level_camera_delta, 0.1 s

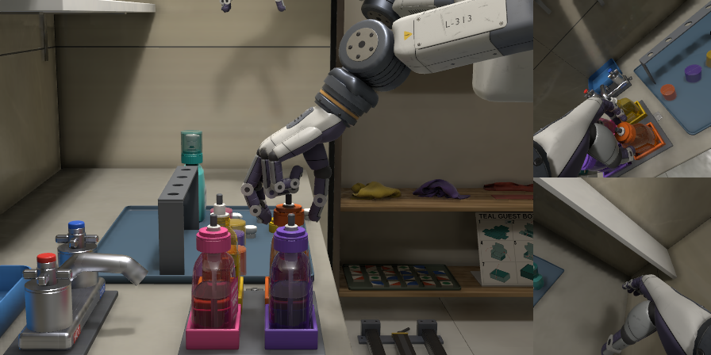R -28 -16 1771, 0 100 0, -99 0 17, 96, tips 15 -12 123, 21 106 124, 4 106 125, -13 107 122, -28 104 102. L 30 246 1031, 1 100 0, 100 -1 0, 46, tips 15 -16 124, 24 -77 125, 7 -77 125, -10 -40 66, -21 -39 59. Base. Camera 377, 0 19 98, 100 0 0

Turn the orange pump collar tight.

R500500500t500500500 L499499500500445501501t500500500i500500500m500500500r500500500l500500500 B500500500
